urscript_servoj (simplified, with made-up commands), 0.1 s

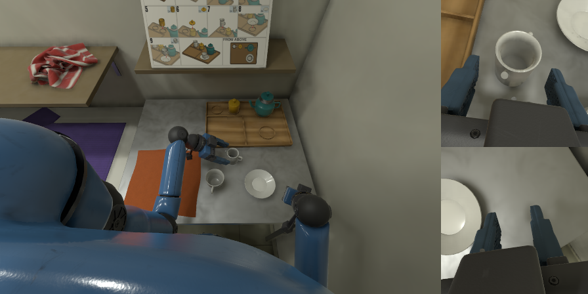R joints -19 -19 144 -11 -97 19, 381 -161 95, 50 -4 -87, -8 -100 0, 36. L joints 14 0 108 53 -96 -71, 485 132 59, 28 -75 -60, -94 -35 0, 78. Torso joints 686. Base. Head 19 57. Camera 96 23 738, 51 18 -84, 32 -95 0
right: servoj([-0.3256, -0.3234, 2.5133, -0.2006, -1.6990, 0.3331])
right: rq_move(156)
left: servoj([0.2414, 0.0056, 1.8878, 0.9266, -1.6716, -1.2437])
left: rq_move(45)
set_torso([0.686])
set_base([0.000, 0.000, 0.0000])
set_head([0.3308, 0.9999])

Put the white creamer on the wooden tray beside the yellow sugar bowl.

left: servoj([0.1916, 0.0091, 1.8565, 0.9118, -1.6162, -1.2370])
set_base([0.000, 0.000, -0.0003])
set_head([0.3287, 1.0002])
